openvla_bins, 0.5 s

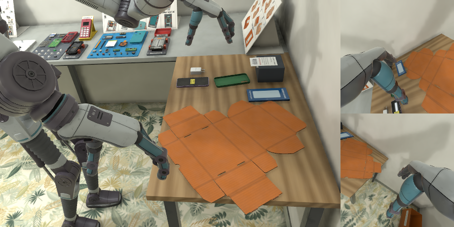R -88 108 599, 11 77 62, 99 -6 -10, 119, tips 21 -14 152, 30 130 154, 6 130 155. L 137 -262 1057, 11 77 62, -99 6 10, 119, tips 22 14 152, 30 -130 154, 6 -130 154. Base. Camera 1531, -11 -78 -62

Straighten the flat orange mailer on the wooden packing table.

128 128 128 128 128 128 255 128 128 128 128 128 128 128 128 128 128 128 128 128 128 128 255 128 128 128 128 128 128 128 128 128 86 134 124
